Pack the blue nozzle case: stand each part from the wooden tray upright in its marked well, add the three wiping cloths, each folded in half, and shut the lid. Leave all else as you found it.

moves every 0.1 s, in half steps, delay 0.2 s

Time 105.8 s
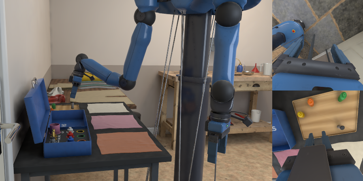C511 R407591664476597494477500597029e490561636 L573602479500600500444500417094e596563553

R480516580
R483532561
R491544534
R498550510
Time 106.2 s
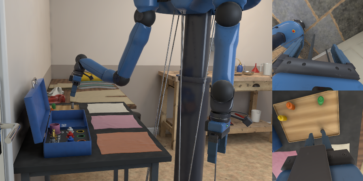C511 R402595686476597494477500597029e481557646 L573602479500600500444500417094e596563553

R498544500
R500534498
R500524498
R500514500
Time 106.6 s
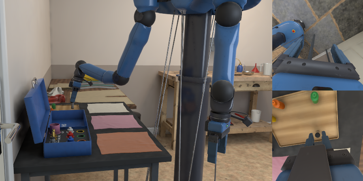C511 R401604689476597494477500597029e480556648 L573602479500600500444500417094e596563553

R500506500
hold
hold
hold
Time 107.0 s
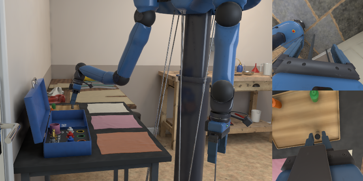C511 R401607689476597494477500597029e481557647 L573602479500600500444500417094e596563553

R500500500500500500495
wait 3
R500498500500500500495
hold
R500500500500500500495
